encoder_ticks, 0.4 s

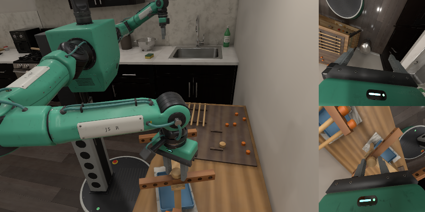R joints 48 87 -52 104 88 -86 -45, 470 -562 1062, 1 1 -100, -88 47 -1, 38. L joints -15 86 42 119 100 -115 30, 382 502 1239, 0 0 -100, 0 100 0, 110. Torso joints 747. Base. Camera 485 -936 1504, -11 86 -51, 99 8 -8
2597,3041,1456,3234,3044,1072,1532,38,1874,3025,2527,3407,3188,737,2385,110,747,0,0,2048

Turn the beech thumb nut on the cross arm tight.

2586,3033,1471,3227,3042,1059,888,38,1874,3025,2527,3407,3188,738,2385,110,747,0,0,2048
